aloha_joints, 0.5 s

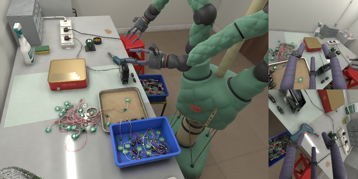R joints 119 -18 35 109 69 52 -39, -16 -617 194, 47 -41 -78, 59 -51 63, 58. L joints -54 30 28 98 148 40 58, 337 -424 329, 19 -97 -17, -62 -26 74, 54. Torso joints 160. Camera 985 -111 842, -65 -28 -71, -47 88 9
[-0.950, 0.531, 0.495, 1.710, 2.587, 0.694, 1.009, 0.53, 2.082, -0.322, 0.609, 1.908, 1.210, 0.903, -0.688, 0.57, 0.160]

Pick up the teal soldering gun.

[-0.948, 0.535, 0.498, 1.709, 2.589, 0.699, 1.005, 0.53, 2.078, -0.323, 0.619, 1.904, 1.213, 0.897, -0.691, 0.57, 0.105]
